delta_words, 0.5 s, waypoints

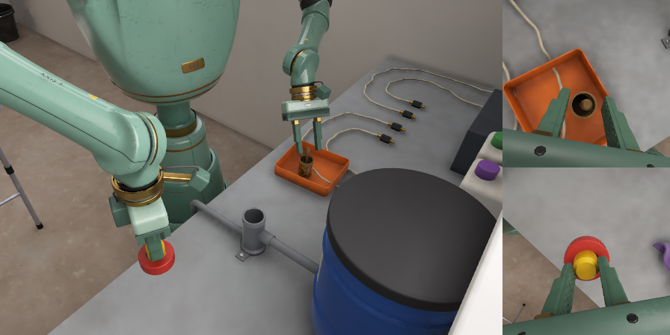R -153 511 391, -1 100 0, 40 0 -91, 29. L 154 616 781, 13 84 -52, -97 -1 -24, 40. Base. Camera 714, 1 66 75, 100 -1 0

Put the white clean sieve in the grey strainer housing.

R right 0 close 10 L right 35 up 64 near 24 tipnear 1 ccw 5 open 60
